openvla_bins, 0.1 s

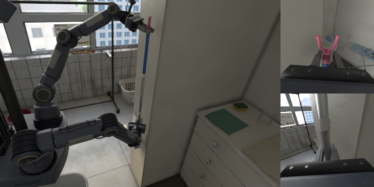R -6 185 1316, 15 -46 87, 99 15 -9, 19. L 51 -323 954, 84 52 -16, -43 47 -77, 34. Base. Camera 1715, 7 -83 -55

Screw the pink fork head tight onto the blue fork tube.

129 128 127 126 150 142 68 128 127 129 130 109 116 83 128 128 128
